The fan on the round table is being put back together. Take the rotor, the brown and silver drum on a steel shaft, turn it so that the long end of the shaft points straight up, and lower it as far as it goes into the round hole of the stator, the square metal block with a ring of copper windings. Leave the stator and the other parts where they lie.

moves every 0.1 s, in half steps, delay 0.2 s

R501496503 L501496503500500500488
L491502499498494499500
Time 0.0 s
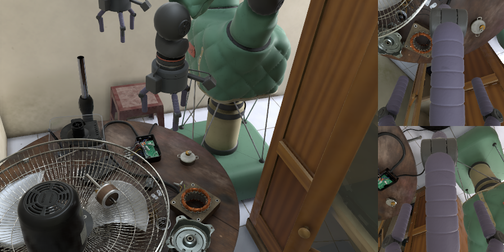C539 R454645540500600500466500594102e489540607 L498646436500600500467500594102e552542490

L476510496496486499476
L456520491492476497500
R502498501 L437530487488466497474
L422534485486460496500
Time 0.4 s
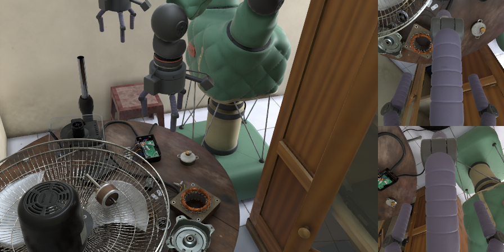C539 R454645540500600500466500594102e489540607 L496648435501600499463501593083e551543490

L415536483485456497483
L413534484485454497500
L414534485485454497483
L414534485485454497500
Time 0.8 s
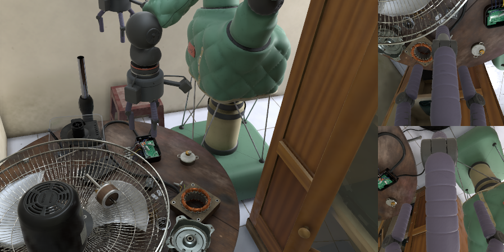C539 R454645540500600500466500594102e489540607 L484654432504600493443508582053e542550487

L414534485485454497483
L415538483485454497500
L418540483484454495500
L422546480484456495500
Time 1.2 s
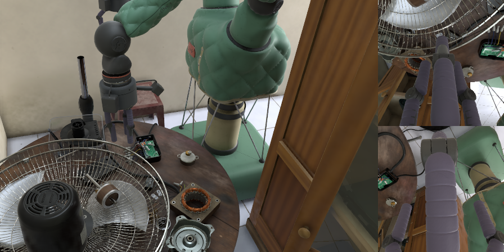C539 R454645540500600500466500594102e489539607 L470660429509599487425515564029e530560485

L425550480483456496500
L438554481485458497500
L450552484487462498500
L467544488489470498500
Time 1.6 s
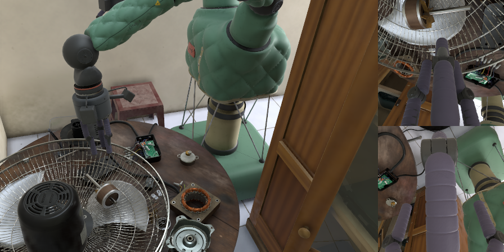C539 R454645540500600500466500594102e489539607 L457668425516597482412522541029e516576485

L479534491493480500500
L491520496496488499500
hold
hold
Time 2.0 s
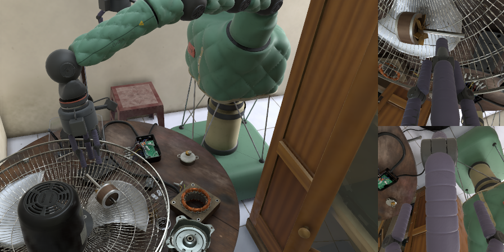C539 R454645540500600500466500594102e489539607 L451675423520596480407525525029e507592486

L502496501
hold
hold
L506518499
L510542495
